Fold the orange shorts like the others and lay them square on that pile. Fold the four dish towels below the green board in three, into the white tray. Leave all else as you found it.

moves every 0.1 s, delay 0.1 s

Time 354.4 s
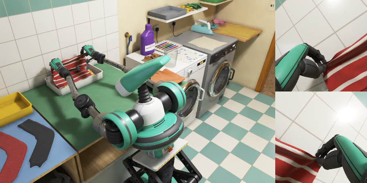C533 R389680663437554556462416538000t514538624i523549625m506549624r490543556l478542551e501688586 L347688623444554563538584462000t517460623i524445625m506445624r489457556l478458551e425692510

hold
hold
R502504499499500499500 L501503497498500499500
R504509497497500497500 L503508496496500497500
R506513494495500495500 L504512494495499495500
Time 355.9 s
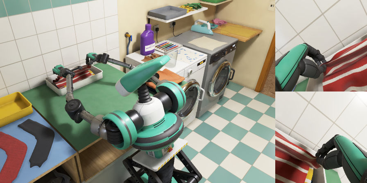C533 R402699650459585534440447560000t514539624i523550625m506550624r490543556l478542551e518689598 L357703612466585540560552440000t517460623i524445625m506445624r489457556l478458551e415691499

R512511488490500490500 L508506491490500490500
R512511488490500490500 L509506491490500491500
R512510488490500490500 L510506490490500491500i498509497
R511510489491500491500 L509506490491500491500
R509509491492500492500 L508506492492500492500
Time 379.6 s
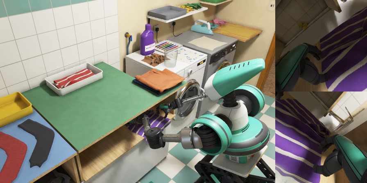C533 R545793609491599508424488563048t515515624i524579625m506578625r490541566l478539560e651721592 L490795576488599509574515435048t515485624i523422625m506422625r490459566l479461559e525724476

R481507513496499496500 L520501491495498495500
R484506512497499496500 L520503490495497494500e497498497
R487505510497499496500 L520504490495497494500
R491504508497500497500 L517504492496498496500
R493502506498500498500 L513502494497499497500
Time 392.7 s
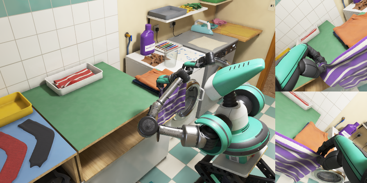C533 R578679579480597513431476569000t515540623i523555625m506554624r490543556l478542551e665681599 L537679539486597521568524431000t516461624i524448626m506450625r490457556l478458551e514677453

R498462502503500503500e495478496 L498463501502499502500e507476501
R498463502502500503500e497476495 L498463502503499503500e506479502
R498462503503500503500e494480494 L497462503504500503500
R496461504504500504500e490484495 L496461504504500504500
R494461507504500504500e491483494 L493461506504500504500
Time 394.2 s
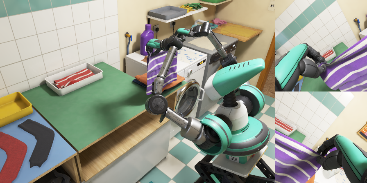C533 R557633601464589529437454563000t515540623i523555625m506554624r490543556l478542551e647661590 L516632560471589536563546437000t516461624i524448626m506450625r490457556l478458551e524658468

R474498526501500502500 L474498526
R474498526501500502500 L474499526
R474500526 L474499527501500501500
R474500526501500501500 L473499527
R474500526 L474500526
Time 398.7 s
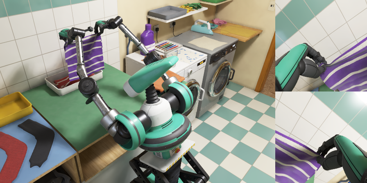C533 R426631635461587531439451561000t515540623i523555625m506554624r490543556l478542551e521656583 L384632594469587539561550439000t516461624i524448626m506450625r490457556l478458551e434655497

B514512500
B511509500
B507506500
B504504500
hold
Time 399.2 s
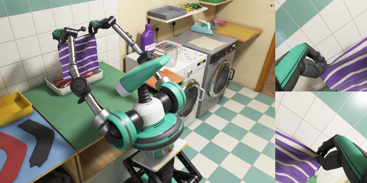C533 R418632635462587531439451562000t515540623i523555625m506554624r490543556l478542551e514656584 L376632595469587539561550439000t516461624i524448626m506450625r490457556l478458551e427655497

R502498499
hold
hold
hold
hold
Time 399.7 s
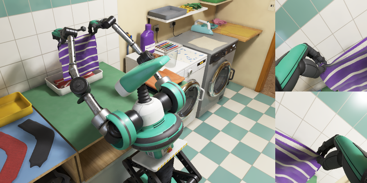C533 R418631635461587531439450561000t515540623i523555625m506554624r490543556l478542551e514656584 L377631595468586539561550439000t516461624i524448626m506450625r490457556l478458551e427655497

hold
hold
hold
hold
hold
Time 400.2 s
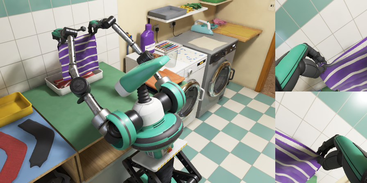C533 R418631635461587531439450561000t515540623i523555625m506554624r490543556l478542551e514656584 L377631594468586539561550439000t516461624i524448626m506450625r490457556l478458551e427655497

hold
hold
hold
hold
hold
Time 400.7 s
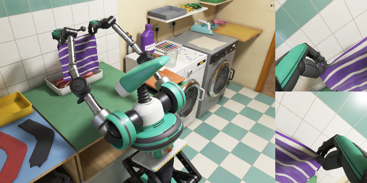C533 R418631635461587531439450561000t515540623i523555625m506554624r490543556l478542551e514656584 L377631594468586539561550439000t516461624i524448626m506450625r490457556l478458551e427655497

hold
hold
hold
hold
hold
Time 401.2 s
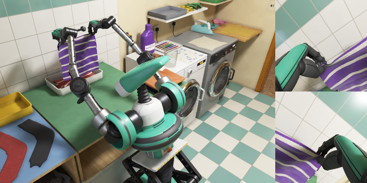C533 R418631635461587531439450561000t515540623i523555625m506554624r490543556l478542551e514656584 L377631594468586539561550439000t516461624i524448626m506450625r490457556l478458551e427655497

hold
hold
hold
hold
hold
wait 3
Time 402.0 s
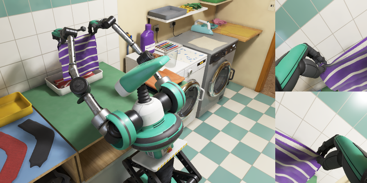C533 R418631635461587531439450561000t515540623i523555625m506554624r490543556l478542551e514656584 L377631594468586539561550439000t516461624i524448626m506450625r490457556l478458551e427655497

R497504498 L497504497
R493509497501500501500 L493509495
R492514498 L491514495501500501500
R493518499501500501500 L493517498
R495520500501500501500 L495520500501500501500
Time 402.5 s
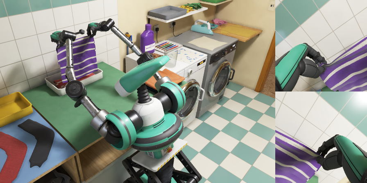C533 R415637634460586533439449561000t515540623i523555625m506554624r490543556l478542551e514661587 L373637593467586540561551439000t516461624i524448626m506450625r490457556l478458551e420660493

R497520502501500501500 L497520502
R496518505502500502500 L496518504502500502500
R493515507503500503500 L493515507503500503500
R490513510504500504500 L490514510504500503500
R488513512504500504500 L488513512504500504500
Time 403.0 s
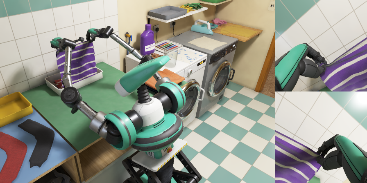C533 R411646638456582537442443558000t515540623i523555625m506554624r490543556l478542551e516668592 L370647596464582544558556442000t516461624i524448626m506450625r490457556l478458551e415667491

R488514513504500504500 L488513512504500504500
R489514512504500504500 L489514511504500504500
R490515510504500504500 L490514510504500504500
R491515509504500504500 L490515510504500504500
R491516509504500504500 L490516509504500503500e497509500
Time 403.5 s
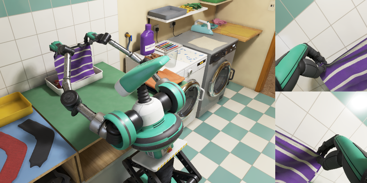C533 R405654644451576542446435554000t515540623i523555625m506554624r490543556l478542551e515675594 L363654603458576549554565446000t516461624i524448626m506450625r490457556l478458551e413674493

R491517510504500503500 L491517509504500503500e497509499
R491517510504500503500 L491517509504500504500
R491517509504500504500 L491517509503500504500
R491516509504500504500e498508501 L490516509504500504500
R491516510503500504500 L491516510504500504500
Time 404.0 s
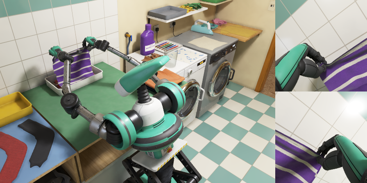C533 R399664650446569547450428549000t515540623i523555625m506554624r490543556l478542551e514681595 L357664608453570554549572451000t516461624i524448626m506450625r490457556l478458551e412679494

R491515510503500504500 L491516510504500504500
R490517509504500504500 L490516509504500504500
R490517510504500504500 L490516509504500504500
R490516510504500504500 L490515510504500503500
R491515510504500504500 L490515510504500503500
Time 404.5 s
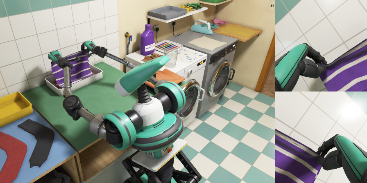C533 R393672656441562552456422544000t515540623i523555625m506554624r490543556l478542551e510686593 L352673614449562559544578456000t516461624i524448626m506450625r490457556l478458551e414685498

R491515510504500504500 L490515509504500504500
R491514509504500503500 L491515509503500504500
R492513508503501503500 L492512508503500503500
R494510506502501503500 L493509506503500502500
R496507504502500502500 L495507504502500502500
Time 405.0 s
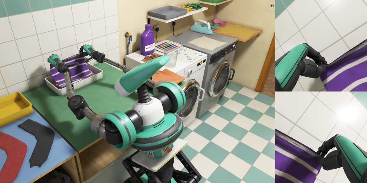C533 R388680661438555555461417539000t515540623i523555625m506554624r490543556l478542551e503689587 L347680619445556563539583461000t516461624i524448626m506450625r490457556l478458551e419689504

R498504502 L498504502
hold
hold
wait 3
L500498499
hold
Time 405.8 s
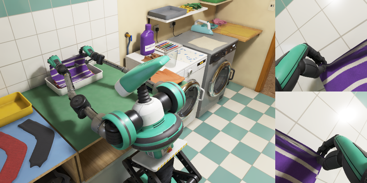C533 R388681661437554556462416538000t515540623i523555625m506554624r490543556l478542551e501690586 L346681620445555563538584461000t516461624i524448626m506450625r490457556l478458551e421689506

hold
hold
hold
R502504499499500499500 L501505499499499499500
R503509498497500498500 L503510498498499498500
R505514496495500496500 L505514497496500496500
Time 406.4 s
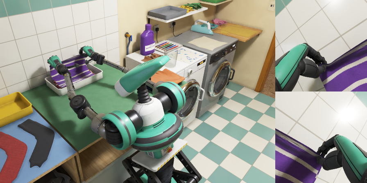C533 R388683661438556555460417540000t515540623i523555625m506554624r490543556l478542551e503691587 L347683619445556562540583460000t516461624i524448626m506450625r490457556l478458551e420690505

R506515494494500494500 L506516494494500494500
R509514491492500492500 L508515491492500492500
R511512489491500491500 L511513489491500492500e488496485
R512511488491500491500e514496511 L513511488491500491500
R512511488491500491500 L512511488490500490500
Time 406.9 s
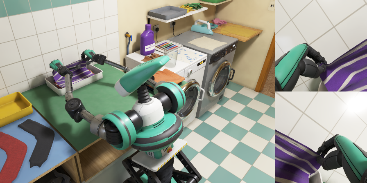C533 R393692656447572546450430551000t515540623i523555625m506554624r490543556l478542551e510692593 L352692614454571552551570450000t516461624i524448626m506450625r490457556l478458551e414691498

R511511489490500490500 L511511489490500490500
R510510490489499489500 L510509490489500490500
R510509490488500489500 L509509490489500489500
R509508490489500489500 L509509490489500489500
R509508490489500489500 L509509491489500489500
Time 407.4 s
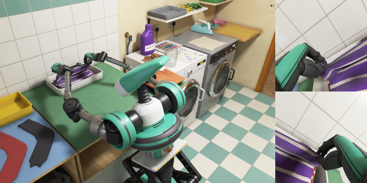C533 R399698649463588530438453563000t515540623i523555625m506554624r490543556l478542551e511689594 L358698608470588536563547438000t516461624i524448626m506450625r490457556l478458551e413688496

R510509491489500489500 L510508491489500489500
R510509490489500489500 L510508490489500489500
R510507489489500489500 L510509490489500489500
R509507489490499490500 L510509490490500490500
R509509491491499491500 L509508491491500492500
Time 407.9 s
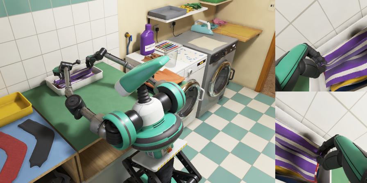C533 R405704643482598511431480569000t515540623i523555625m506554624r490543556l478542551e507685591 L364704602489598518570520431000t516461624i524448626m506450625r490457556l478458551e416685500

R507508493493500494500 L506507493493500494500
R505506496496501496500 L504506495496500496500
R503504497 L503504497498500498500
R501501498500500499500 L501501499
hold
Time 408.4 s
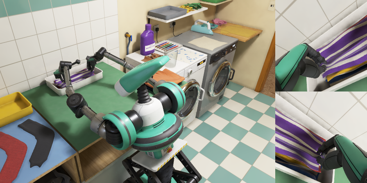C533 R408707641489599504430490570000t515540623i523555625m506554624r490543556l478542551e506685590 L366707600496599511571510430000t516461624i524448626m506450625r490457556l478458551e418684502

R500499500
hold
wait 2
L500500499
R500502500 L500503499
R500505500 L499505499500501499500
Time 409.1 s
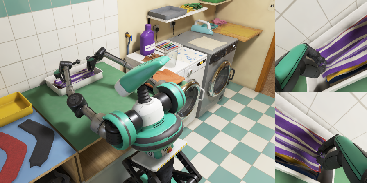C533 R408707641489599504430490570000t515540623i523555625m506554624r490543556l478542551e505685589 L366707600496599511571511430000t516461624i524448626m506450625r490457556l478458551e417685502

R500504500
L500501500
hold
hold
hold
Rt501513495i499493497m499495497l500500501 Lt501485494i497509496m500506496
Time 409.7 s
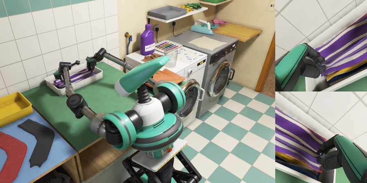C533 R408708641489599504430490570000t515540623i523555625m506554624r490543556l478542551e506685589 L366709600497599511570510429000t516461624i524448626m506450625r490457556l478458551e417685502

Rt501501499i500501499m500503499r500500503 Lt500497498i499499499m500496499r500500503l500501501
Rt500489501i501510500m500512501r500498508l501499504 Lt499510500i500486500m500485500r500504506l501502504
Rt500484502i500513500m501515501r500499506l501498505 Lt499515501i500486500m500482501r500504507l501502505
Rt499484502i500513501m500513502r500499503 Lt499517502i500484500m500483502r500502507
Rt499491501i500506501m500506501r500500502 Lt499509501i500492500m500492501
Rt500497500l500500502 Lt500503500m500498500r500500502l500500502
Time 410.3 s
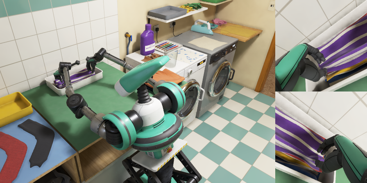C533 R408708641489599504430490570028t515526624i523569625m506569625r490541563l478540556e506686589 L366709600497599511570510429028t515475624i523432626m506431625r490460564l479460556e417685502

Rr500500502 Lr500500501
Rr500500502l500500502 Ll500500502
hold
Rr500499501
Rl501499501 Ll500501501
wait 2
R501495499 L502494499l501500500
R503489497499499500500 L504488498
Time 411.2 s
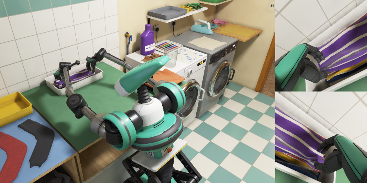C533 R408708641489599504430490570030t515524624i524569626m506570626r490540566l479539559e506685589 L366708600497599511570510429030t515476624i524431626m506430625r490460566l478461559e417685502

R505483495 L505482495
R507480493500500500500 L507480493500499500500
R508479492e510491505 L508479492e495491490
R509480492 L508480491
R509480492 L509480491
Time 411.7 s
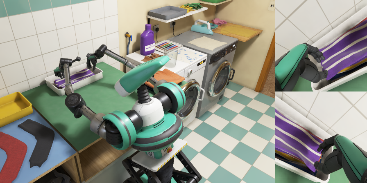C533 R411699638489599503429490570030t515524624i524569626m506570626r490540566l479539559e510681592 L369699597496599511571510430030t515476624i524431626m506430625r490460566l479461559e415681498

R508480492 L508480491
R507479492 L507479492
R507478493 L507479493
R507478493 L507479494
R506479494499500499500 L506478494499500500500
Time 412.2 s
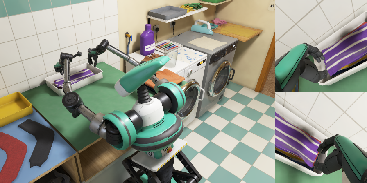C533 R415688634489599503429490570030t515524624i524569626m506570626r490540566l479539559e512677593 L374688592497599511571510430030t515476624i524431626m506430625r490460566l479461559e414677496

R505480495 L506480495
R504482495 L505482496499500499500
R503485497 L503486496
R502489498499500499500 L502489498
R501494498 L501494499
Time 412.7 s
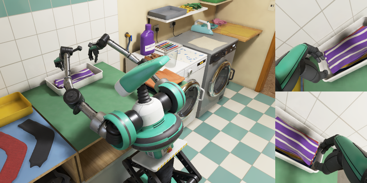C533 R417678632490600502429492570030t515524624i524569626m506570626r490540566l479539559e511672590 L376678590498600510571508430030t515476624i524431626m506430625r490460566l479461559e417672497

hold
hold
R505498496501500501500t500497500i500503499m500502499 L504497496t500503500i500497500m500497500
R510495492t500492500i500508499m500508499 L509495491t500509500i500491500m500492500
R514493488t500487500i500514500m500513500 L513494486501501501500t500514500i500486500m500486500
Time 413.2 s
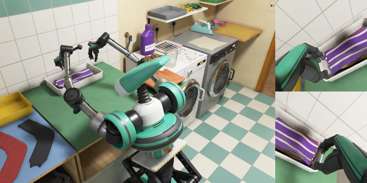C533 R419677630490600503429491570032t515523624i524570625m506570625r490540566l479539559e513673592 L377677589497600509571508430033t515477624i524429626m506429625r490460566l479461559e415672495

R515492484501500501500t500483500i500517500m500517500 L515494483t500517500i500483500m500483500e487502480
R516494483t500482500i500518500m500518500 L516495482t500518500i500483500m500482500e489501481
R517495483501500501500t500481500i500517500m500518500 L517495483501500500500t500518500i500483500m500482500e490502483
R517497484t500482499i500517499m500518500e519503510 L517497484501500501500t500518499i500487500m500482500e491505483
R516495484501500501500t500487499i500512499m500513500 L516496484501500501500i500491499e492502484
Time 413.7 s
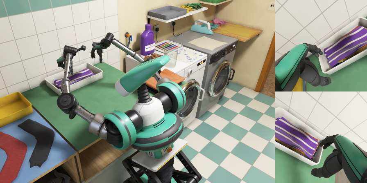C533 R427674622488599505430488570084t515497625i524597625m506596625r490540566l479539559e523675598 L386674580496599511570511430085t515503625i524403626m506403626r490460566l479461559e409674484

R517495483501500501500 L517495483501500501500i500494499
R517496482501500501500 L517495482501500501500
R516498484501500501500 L516498484
R514498487 L514499486501501500500
R511499490 L511499489i500499500
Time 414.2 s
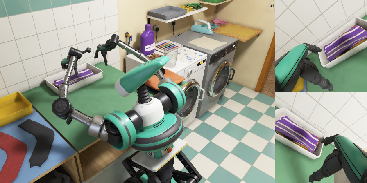C533 R436673613486599507430485570096t515488623i524606624m506606625r490540566l479539559e532677602 L394673572493599514570514430096t515512623i524395624m506394626r490460566l479461559e405675476

R508499491500499500500 L508499492500500501500
L505499496
R502499499500500500500
hold
hold
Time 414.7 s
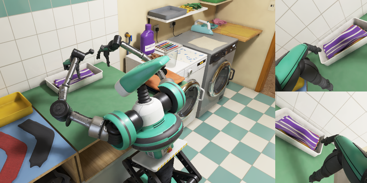C533 R439673610486599507430485570096t515488623i524606624m506606625r490540566l479539559e533677602 L397672569492599514570515430096t515512623i524395625m506394626r490460566l479461559e405676475

hold
hold
R500499499
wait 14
B495500500
B486500500
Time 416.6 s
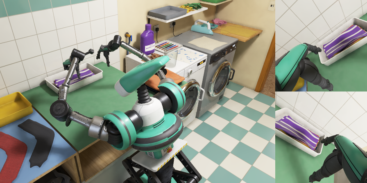C533 R439673610486599507430485570096t515488623i524606624m506606625r490540566l479539559e533677602 L397673569493599514570515430096t515512623i524395625m506394626r490460566l479461559e405676475

B474500500
L504496496 B462500500
B452500500
R503497497 B445500500
B441500499
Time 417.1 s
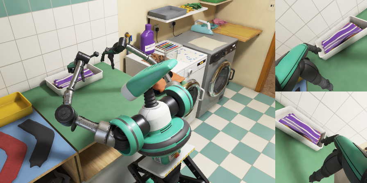C533 R452673597486599507430485570096t515488623i524606624m506606625r490540566l479539559e549677586 L411672555493599514570515430096t515512623i524395625m506394626r490460566l479461559e421676459

B437500499
B436500500
B437500500
B440500500
B446500500
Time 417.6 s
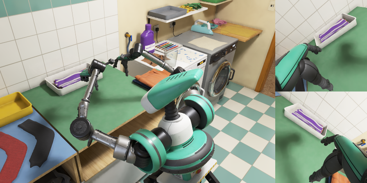C533 R477672572486599507430485570096t515488623i524606624m506606625r490540566l479539559e573677562 L435672531493599514569515430096t515512623i524395625m506394626r490460566l479461559e445676435

B454500500
B463500500
B474500500
B486500500
hold
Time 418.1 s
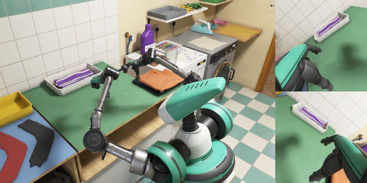C533 R492672557485599508430484570096t515488623i524606624m506606625r490540566l479539559e586677549 L450672515492599514569516430096t515512623i524395625m506394626r490460566l479461559e457676422

hold
hold
hold
hold
hold
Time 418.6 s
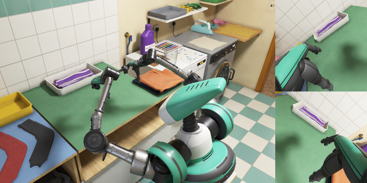C533 R491672557486599507430485570096t515488623i524606624m506606625r490540566l479539559e586677549 L450672516493599514570515430096t515512623i524395625m506394626r490460566l479461559e457676422

hold
hold
hold
hold
hold
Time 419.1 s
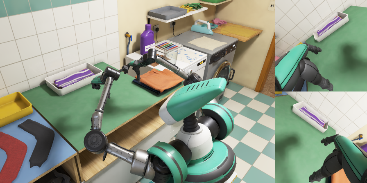C533 R492672557486599507430485570096t515488623i524606624m506606625r490540566l479539559e586677549 L450673516493599514570515430096t515512623i524395625m506394626r490460566l479461559e457676422

hold
hold
hold
hold
hold
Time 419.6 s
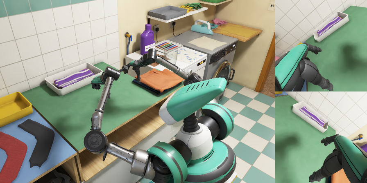C533 R492672557486599507430485570096t515488623i524606624m506606625r490540566l479539559e586677549 L450672516493599514570515430096t515512623i524395625m506394626r490460566l479461559e457676422

hold
hold
hold
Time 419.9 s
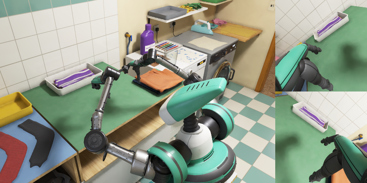C533 R492672557486599507430485570096t515488623i524606624m506606625r490540566l479539559e586677549 L450672516493599514570515430096t515512623i524395625m506394626r490460566l479461559e457676422

hold
hold
hold
hold
hold
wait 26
done
